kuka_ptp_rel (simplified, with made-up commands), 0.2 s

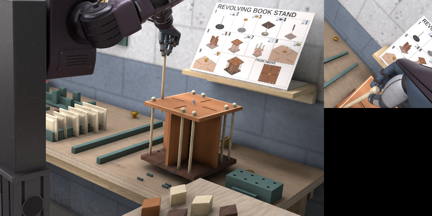R joints 117 13 -116 102 72 -52 82, 518 74 419, 2 4 -100, 95 31 3, 9, tips 12 26 104, 20 47 105, 5 47 105, -9 36 47, -18 35 43. Torso joints 786. Base. Camera -661 -1161 696, 67 70 -27, 73 -68 6

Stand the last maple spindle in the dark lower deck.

PTP_REL {A1 -4.84, A2 -0.66, A3 -2.20, A4 0.26, A5 -7.48, A6 0.90, A7 4.81}
GRIP(0.0)
